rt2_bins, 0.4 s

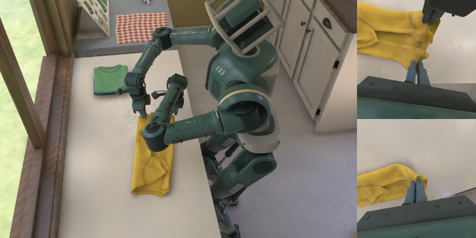R 425 -45 876, -12 -4 -99, -4 -100 4, 3. L 316 -39 875, 21 -5 -98, -4 -100 4, 6. Base. Camera 271 1110 2053, 0 -69 -72, -100 0 0

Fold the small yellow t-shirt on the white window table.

0 129 132 133 128 128 128 255 128 132 133 128 128 128 242 128 128 128
